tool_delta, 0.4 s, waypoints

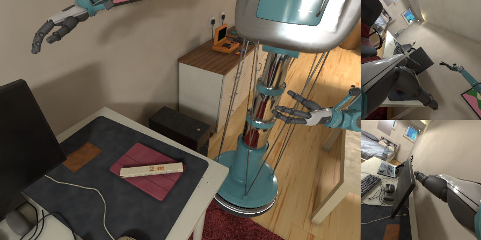R -340 239 604, -14 93 -33, -83 -29 -48, 17, tips 68 88 86, 30 116 117, 6 123 125. L 329 374 545, -76 -17 62, 64 -2 77, 96, tips 15 12 123, 21 -106 124, 4 -106 125. Camera 1432, 0 64 77, 100 0 0

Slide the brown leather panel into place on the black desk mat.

R477469600500500500501t500500500m500500500 L396498482500500500500
